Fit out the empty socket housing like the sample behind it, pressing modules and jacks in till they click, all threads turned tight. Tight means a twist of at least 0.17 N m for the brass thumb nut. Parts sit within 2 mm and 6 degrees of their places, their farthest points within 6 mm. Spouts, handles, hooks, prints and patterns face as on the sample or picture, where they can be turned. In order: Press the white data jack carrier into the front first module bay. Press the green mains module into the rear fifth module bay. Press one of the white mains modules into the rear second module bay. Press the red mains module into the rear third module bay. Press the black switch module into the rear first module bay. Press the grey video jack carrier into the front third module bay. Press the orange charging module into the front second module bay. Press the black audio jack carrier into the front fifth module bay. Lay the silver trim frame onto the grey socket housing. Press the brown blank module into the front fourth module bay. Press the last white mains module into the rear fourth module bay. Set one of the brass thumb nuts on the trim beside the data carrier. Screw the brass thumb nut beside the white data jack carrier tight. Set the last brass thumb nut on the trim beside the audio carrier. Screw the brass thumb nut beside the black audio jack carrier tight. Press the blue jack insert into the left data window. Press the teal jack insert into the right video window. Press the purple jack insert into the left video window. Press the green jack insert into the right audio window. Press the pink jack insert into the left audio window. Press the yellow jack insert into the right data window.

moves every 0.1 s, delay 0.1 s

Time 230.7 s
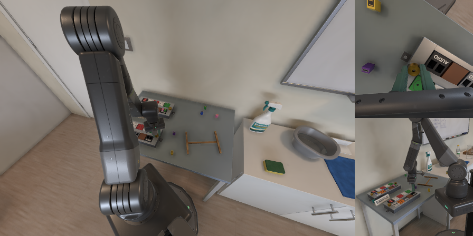C551 R468676360500600500402500480023e454530334 E457550

R500500499500555500500
R500500499500555500500
R500500499500555500500
R500500499500555500500
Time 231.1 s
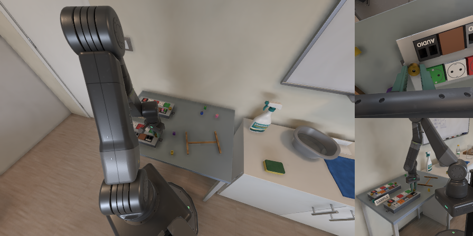C551 R468676360500600500419500559023e454530334 E457550

R500500499500555500500
R500500499500555500500
R500500499500556500500
R500500499500556500500
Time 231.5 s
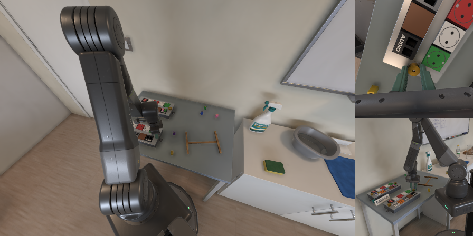C551 R468676360500600500489500599023e454530334 E457550

R500500499500555500500
R500500499500555500500
R500500499500555500500
R500500499500551500510
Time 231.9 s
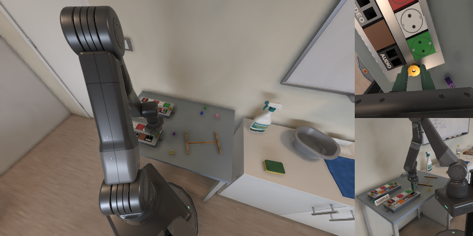C551 R468676360500600500566500575023e454530334 E457550

R500499499500532500506
hold
R500499499500502500500
hold
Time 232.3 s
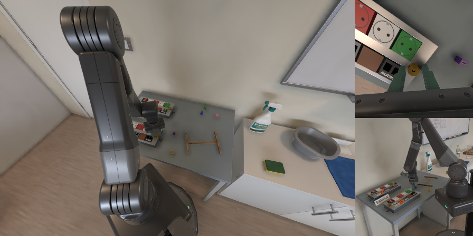C551 R468676360500600500594500535033e454530334 E457550

hold
hold
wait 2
R500500499500477500500
R500500499500454500500
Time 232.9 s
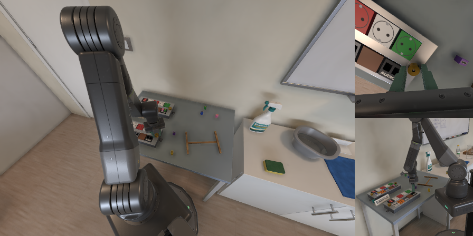C551 R468676360500600500594500535029e454530334 E457550

R500500499500445500500
R499499499500445500500
R499499499500445500500
R500499499500445500500
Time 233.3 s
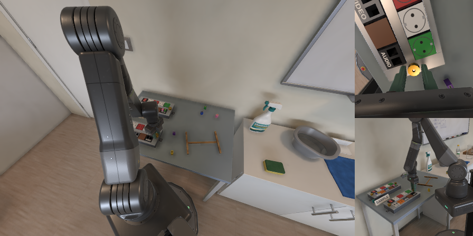C551 R468676360500600500536500593029e454530334 E457550

R500500499500445500500
R500500500500445500500
R500499499500445500500
R500499499500445500500
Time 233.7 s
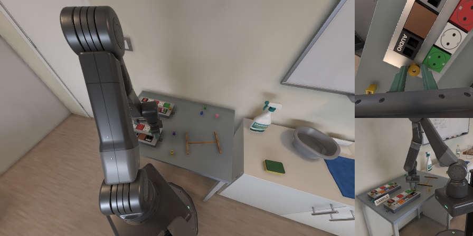C551 R468677360500600500455500589029e454530334 E457550

R499499499500445500500
R499500499500445500500
R500500499500445500500
R500500499500445500500
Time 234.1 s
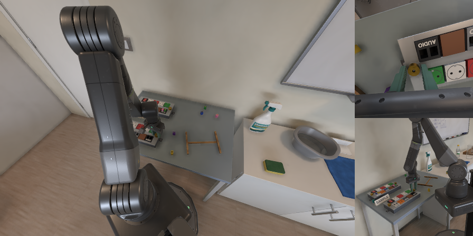C551 R468676360500600500407500537029e454530334 E457550

R500499499500445500500
R500499499500445500500
R500499499500445500500
R499500499500445500500
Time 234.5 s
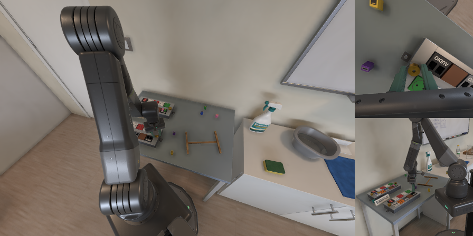C551 R468676360500600500410500457029e454530334 E457550

R499500499500445500500
R500499499500444500500
R500499499500444500500
R500499499500445500500
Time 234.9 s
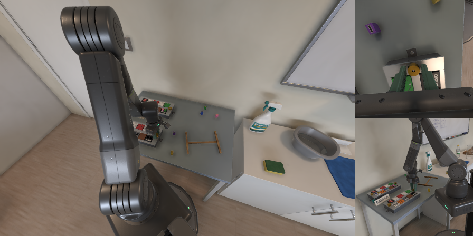C551 R468676359500600500471499404029e454530334 E457550

R500500500500445500500
R500500500501445500500
R500499499501445500500
R499499498500445500500
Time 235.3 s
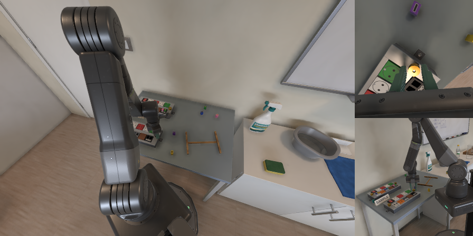C551 R468677360500600500551500414029e454530335 E457550

R499499499500445500500
R500500499500449500500
R500500499500468500500
hold
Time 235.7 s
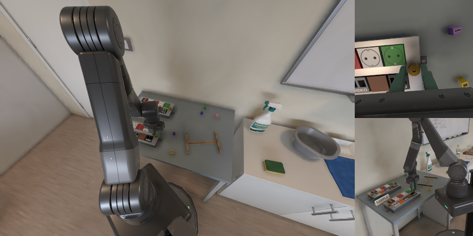C551 R468676360500600500597500478029e454530334 E457550

hold
R500499499500500500489
hold
hold
hold
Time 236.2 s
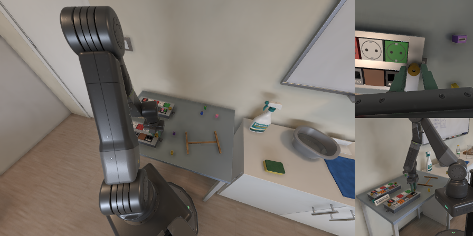C551 R468676360500600499599500488029e454530334 E457550

hold
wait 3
R500499499500523500500
R500499499500546500500
R500499499500554500500
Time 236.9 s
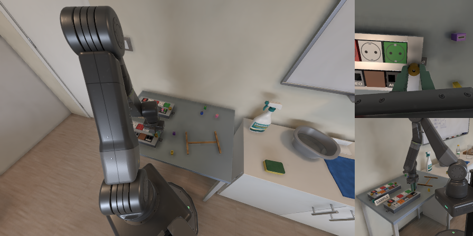C551 R468676360500600499597500474022e454530334 E457550

R500499499500555500500
R500499499500555500500
R500499499500555499500
R500499499500555499500
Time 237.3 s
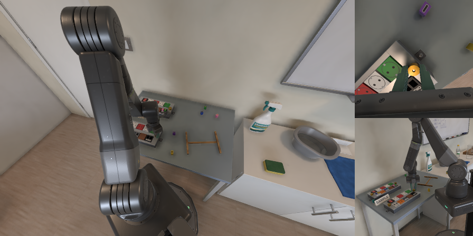C551 R468676360500600500547500412022e454530334 E457550

R500499499500555500500
R500499499500555500500
R500499499500555500500
R500499499500555500500
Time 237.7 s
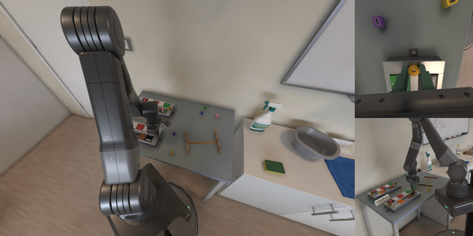C551 R468676360500600500467500406022e454530334 E457550

R500499499500555500500
R500499499500555500500
R500499499500555500500
R500499499500555500500
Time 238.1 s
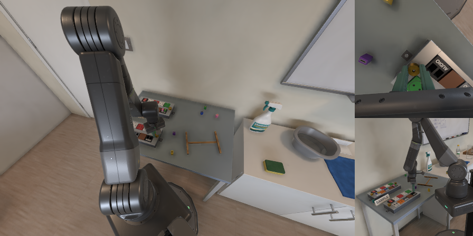C551 R468677360500600500408500461022e454530334 E457550

R500499499500555500500
R500499499500555500500
R500499499500555500500
R500499499500556500500
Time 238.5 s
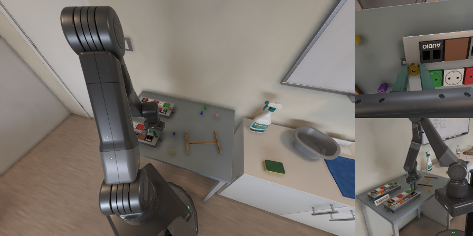C551 R468677360500600500409500541022e454530334 E457550

R500499499500556500500
R500499499500555500500
R500499499500555500500
R500499499500555500500
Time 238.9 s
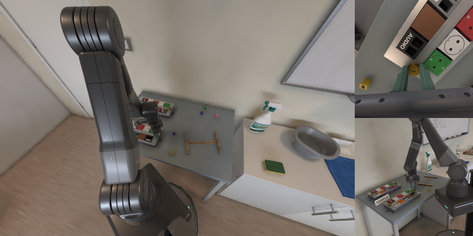C551 R468677360500600500479500598022e454530334 E457550

R500499499500555500500
R500499499500555500500
R500499499500555500500
R500499499500555500500
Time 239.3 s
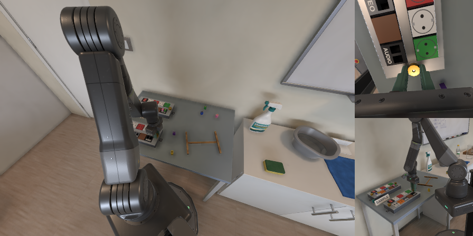C551 R468677360500600500549500587022e454530335 E457550

R500499499500551500510
R500499499500532500508
R500498500500512500500
hold
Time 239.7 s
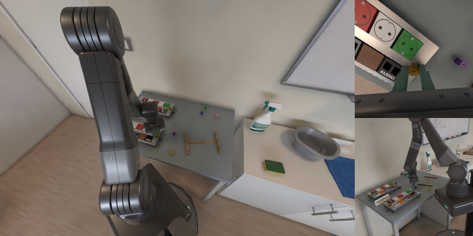C551 R468677360500600500594500535023e454530334 E457550

R500499499
hold
hold
hold
R500499499500478500500
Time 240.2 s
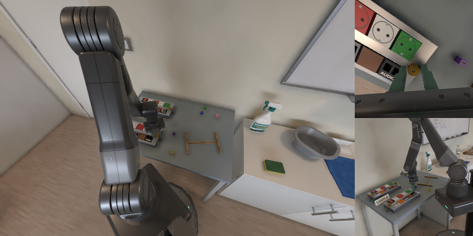C551 R468676360500600500594500535030e454530334 E457550

R500499499500455500500
R499499499500447500500
R499500499500447500500
R500500499500447500500
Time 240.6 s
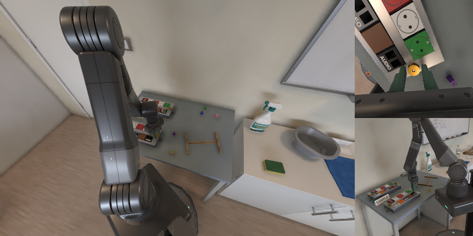C551 R468676360500600500556500583030e454530334 E457550

R500499499500447500500
R500499499500447500500
R500500499500447500500
R500500499500447500500
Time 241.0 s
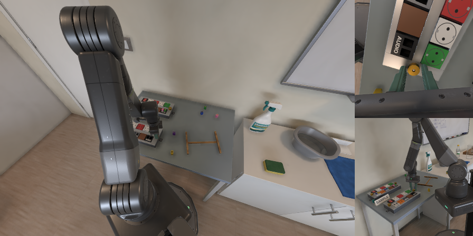C551 R468676360500600500479500598030e454530334 E457550

R499499499500447500500
R499499499500447500500
R500499499500447500500
R500499499500447500500
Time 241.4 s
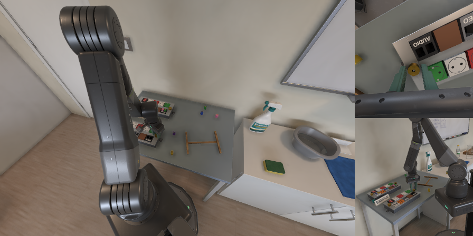C551 R468676360500600500415500553030e454530334 E457550

R500499499500447500500
R500500499500447500500
R500500499500447500500
R499500499500447500500
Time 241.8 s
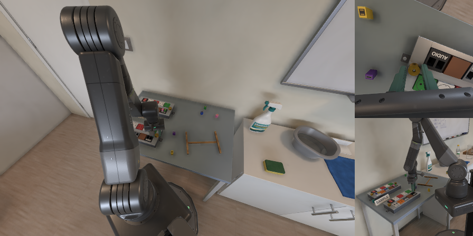C551 R468676360500600500403500477030e454530334 E457550

R499499499500447500500
R500499499500446500500
R500499499500450500500
R500500499500469500500
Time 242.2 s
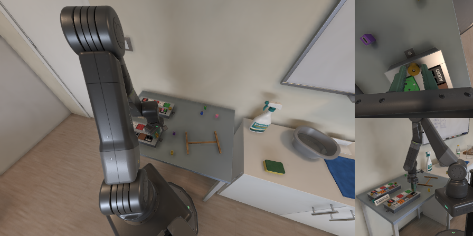C551 R468676360499600500456499410030e454530334 E457550

hold
hold
R500499499500500500486
hold
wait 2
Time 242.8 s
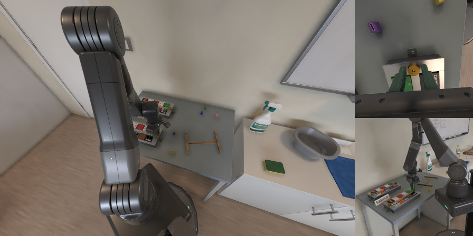C551 R468676360499600499465499406030e454530334 E457550

hold
hold
R499499499500500499494
hold
hold
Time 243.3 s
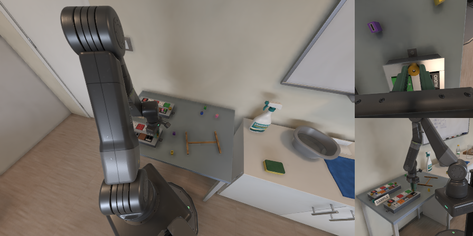C551 R468676360500600499465499406022e454530334 E457550

R499499499500522500500
R499499499500544500500
R499499499501553500500
R500499499501553500500
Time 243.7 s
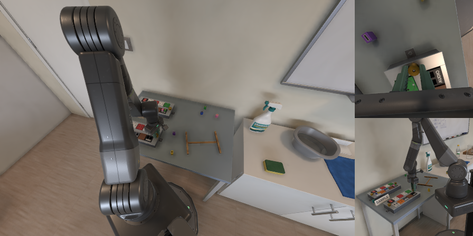C551 R468676360500600499437500422022e454530334 E457550

R500499499500553500500
R500499499500553500500
R500499499501553500500
R500499499500553500500
